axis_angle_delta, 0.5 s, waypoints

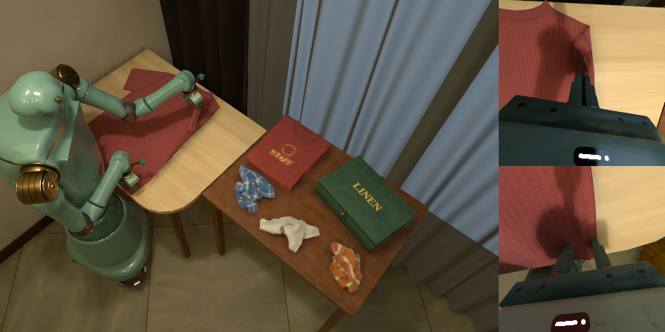R 243 2 14, 0 1 -100, 70 -72 -1, 36. L 561 389 112, 23 15 -96, 54 -84 -1, 4. Base. Camera 680 -938 1615, 6 53 -84, 100 -8 2

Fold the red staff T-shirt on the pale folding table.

right position: -0.8 0.7 -0.2; rotation: -0.99 0.05 0.14 0.2; gripper: 1.3
left position: 0.0 0.0 0.0; gripper: 0.0
